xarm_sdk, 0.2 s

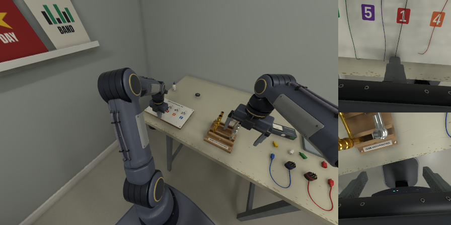R 444 43 1055, 0 0 -100, 0 -100 0, 110. L 389 480 892, 0 0 -100, 16 -99 0, 0. Camera 32 58 1455, 53 49 -69, 68 -73 0
right.set_servo_cartesian([443.5, 42.5, 1054.5, 179.9, 0.1, 0.0])
right.set_gripper_position(850)
left.set_servo_cartesian([389.2, 479.7, 891.7, 179.9, 0.0, 9.4])
left.set_gripper_position(0)

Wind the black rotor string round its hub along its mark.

right.set_servo_cartesian([443.4, 42.5, 1054.5, 180.0, 0.0, 0.0])
left.set_servo_cartesian([390.0, 479.5, 891.5, 180.0, 0.1, 9.4])
left.set_gripper_position(116)
